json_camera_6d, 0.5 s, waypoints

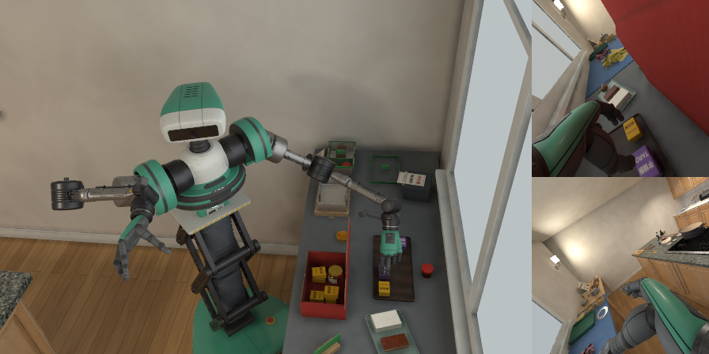R -305 215 1323, 59 69 -42, -80 41 -44, 96, tips 15 -12 123, 21 106 124, 4 106 125, -13 107 122, -28 104 102. L 436 324 1912, 7 82 57, 17 -57 80, 62, tips 14 -8 125, 24 -85 126, 6 -85 126, -10 -41 66, -21 -39 60. Base. Camera 1607, -10 -76 -64
{"right": {"position": [-0.305, 0.215, 1.323], "rotation": [0.131, -0.596, -0.792, -0.797, 0.412, -0.441], "gripper": 0.096, "thumb": [0.015, -0.012, 0.123], "index": [0.021, 0.106, 0.124], "middle": [0.004, 0.106, 0.125], "ring": [-0.013, 0.107, 0.122], "little": [-0.028, 0.104, 0.102]}, "left": {"position": [0.436, 0.324, 1.912], "rotation": [-0.983, -0.039, 0.177, 0.167, -0.573, 0.802], "gripper": 0.062, "thumb": [0.014, -0.008, 0.125], "index": [0.024, -0.085, 0.126], "middle": [0.006, -0.085, 0.126], "ring": [-0.010, -0.041, 0.066], "little": [-0.021, -0.039, 0.060]}, "base": [0.000, 0.000, 0.000]}

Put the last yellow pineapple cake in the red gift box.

{"right": {"position": [-0.305, 0.215, 1.324], "rotation": [0.130, -0.597, -0.792, -0.797, 0.412, -0.442], "gripper": 0.096, "thumb": [0.015, -0.012, 0.123], "index": [0.021, 0.106, 0.124], "middle": [0.004, 0.106, 0.125], "ring": [-0.013, 0.107, 0.122], "little": [-0.028, 0.104, 0.102]}, "left": {"position": [0.433, 0.373, 1.896], "rotation": [-0.984, -0.031, 0.177, 0.161, -0.591, 0.790], "gripper": 0.062, "thumb": [0.015, -0.008, 0.125], "index": [0.024, -0.085, 0.126], "middle": [0.006, -0.086, 0.126], "ring": [-0.010, -0.041, 0.065], "little": [-0.021, -0.039, 0.060]}, "base": [0.000, 0.000, 0.000]}
